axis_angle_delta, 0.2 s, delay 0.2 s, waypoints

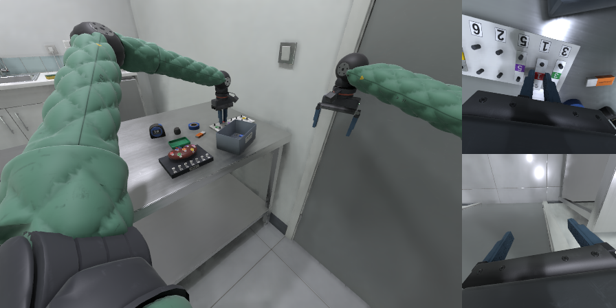R 853 157 135, 0 0 -100, 0 100 0, 110. L 809 676 43, 0 0 -100, -98 20 0, 19. Camera 132 62 429, 64 53 -56, 63 -77 0

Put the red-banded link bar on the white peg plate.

right position: 0.1 0.0 0.0
left position: 0.2 0.1 -0.6; rotation: -0.17 0.56 0.81 0.3; gripper: 0.0
